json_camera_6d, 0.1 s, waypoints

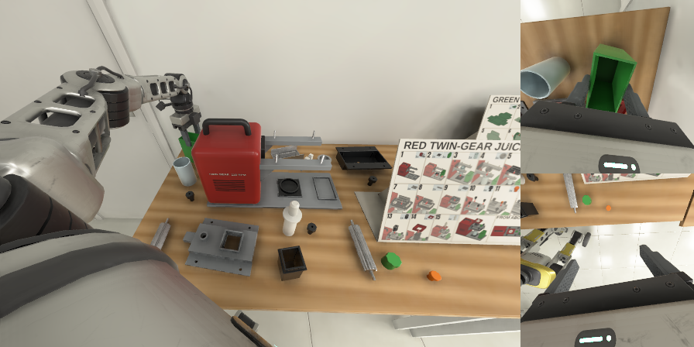R 432 70 148, 0 71 71, 99 -11 11, 110. L -272 -141 708, 0 71 71, 33 -67 67, 57. Base. Head 31 45. Camera 512, 0 -71 -71
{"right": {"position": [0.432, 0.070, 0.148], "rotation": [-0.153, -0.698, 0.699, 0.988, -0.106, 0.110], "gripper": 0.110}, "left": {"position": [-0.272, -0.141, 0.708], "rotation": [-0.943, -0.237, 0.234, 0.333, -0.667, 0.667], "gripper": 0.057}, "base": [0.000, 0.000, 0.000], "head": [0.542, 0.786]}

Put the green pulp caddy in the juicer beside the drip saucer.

{"right": {"position": [0.432, 0.071, 0.148], "rotation": [-0.166, -0.697, 0.697, 0.986, -0.117, 0.119], "gripper": 0.110}, "left": {"position": [-0.272, -0.169, 0.680], "rotation": [-0.945, -0.234, 0.231, 0.328, -0.668, 0.668], "gripper": 0.047}, "base": [0.000, 0.000, 0.000], "head": [0.543, 0.784]}
